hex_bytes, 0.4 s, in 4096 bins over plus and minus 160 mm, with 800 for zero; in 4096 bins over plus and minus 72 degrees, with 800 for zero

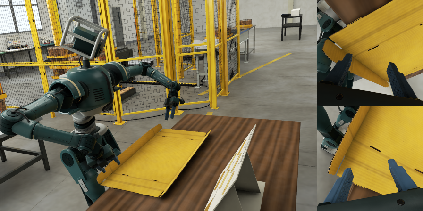R -274 635 1160, 25 80 54, 91 -38 14, 65. L 9 635 1721, -26 80 -54, 45 -39 -80, 65. Base. Camera 730, -3 30 95, 100 9 0

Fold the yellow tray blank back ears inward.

544AF47BB90078E347688AADAF87CF8F5869CB869C800800800
